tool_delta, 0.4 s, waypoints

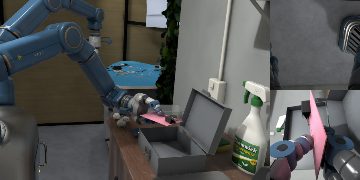R 93 332 929, 77 9 -64, -7 100 6, 0, tips 0 -12 116, 15 8 120, -15 9 120. L -198 235 1480, 0 100 0, 24 0 -97, 115, tips 0 72 116, 15 -71 117, -15 -71 117. Camera 449, 1 26 97, 100 -5 0

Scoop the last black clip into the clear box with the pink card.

R463508443500465497500t500505497i500497498m500496498 L500500500
